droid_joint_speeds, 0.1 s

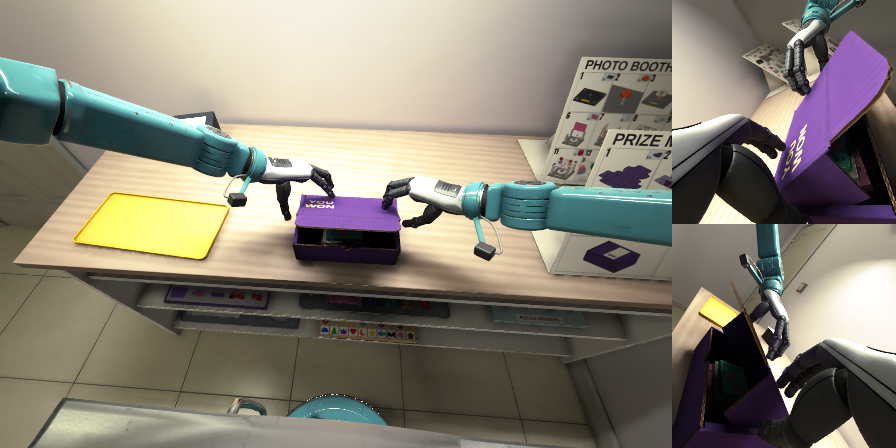R joints 90 48 -115 100 14 8 65, 515 -94 109, 16 43 -89, 46 76 46, 40, tips 15 19 124, 21 76 125, 4 74 125. L joints 109 30 -140 87 21 16 83, 539 96 92, -4 -27 -96, -52 83 -21, 92, tips 15 7 124, 21 -100 126, 4 -100 125. Torso joints 279. Base. Head 5 54. Camera 152 6 564, 58 5 -81, 8 -100 0

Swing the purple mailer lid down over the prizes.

[0.00, 0.01, 0.00, 0.00, 0.00, 0.00, 0.00, 0.61, 0.000, 0.000, 0.000, 0.000, 0.000, 0.000, 0.000, 0.000, 0.000, -0.01, -0.08, -0.04, -0.09, 0.01, 0.10, 0.06, 0.03, 0.000, 0.000, 0.000, 0.000, 0.000, 0.000, 0.000, 0.000, 0.000, 0.000, 0.000, 0.000, 0.00, 0.00, 0.00]
